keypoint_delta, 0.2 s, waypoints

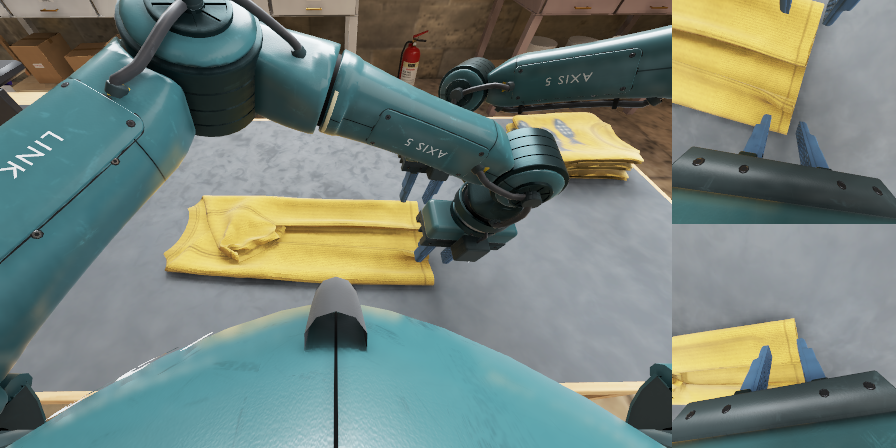R 156 384 371, -12 99 -3, 99 12 0, 36. L 161 384 237, -12 98 13, 99 12 1, 36. Base. Head 0 52. Camera 1280, 0 79 62, 100 0 0

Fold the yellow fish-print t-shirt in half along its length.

R501506500500500500500500499 L499506500
